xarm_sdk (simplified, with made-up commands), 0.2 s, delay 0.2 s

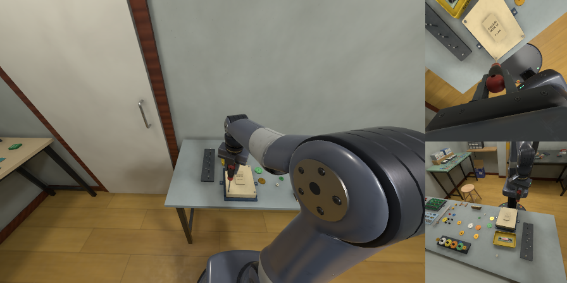R 413 81 1026, 0 -1 -100, -41 -91 0, 31. Base. Camera 25 155 1505, 77 1 -64, 2 -100 0
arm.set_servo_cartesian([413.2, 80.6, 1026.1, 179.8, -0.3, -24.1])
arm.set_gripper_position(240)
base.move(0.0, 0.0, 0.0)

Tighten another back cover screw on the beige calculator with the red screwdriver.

arm.set_servo_cartesian([411.0, 78.6, 1021.8, 180.1, -0.2, -78.0])
arm.set_gripper_position(165)
